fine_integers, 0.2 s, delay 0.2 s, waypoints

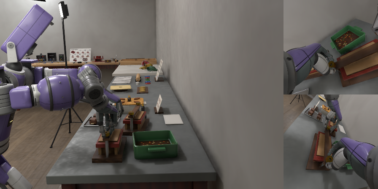R 532 -257 123, 0 0 -100, 40 92 0, 22, tips 15 27 125, 24 65 125, 6 64 126, -10 40 66. L 537 -50 123, 0 0 -100, -100 -9 0, 23, tips 15 -28 125, 24 -65 125, 6 -67 125, -10 -41 66. Base. Camera 678 -1327 490, 0 98 -20, 100 0 -3
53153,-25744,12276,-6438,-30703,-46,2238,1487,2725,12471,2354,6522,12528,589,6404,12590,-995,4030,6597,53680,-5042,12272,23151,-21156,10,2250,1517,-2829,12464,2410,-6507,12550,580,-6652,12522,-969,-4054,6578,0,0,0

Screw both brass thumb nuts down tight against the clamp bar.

53190,-25626,12345,-6539,-30685,-65,541,1585,4145,12054,2261,6058,12323,588,5751,12286,-996,4030,6297,53770,-5110,12353,23110,-21180,-3,548,1617,-4129,12064,2310,-5907,12350,580,-6052,12322,-968,-4060,6052,85,1,0
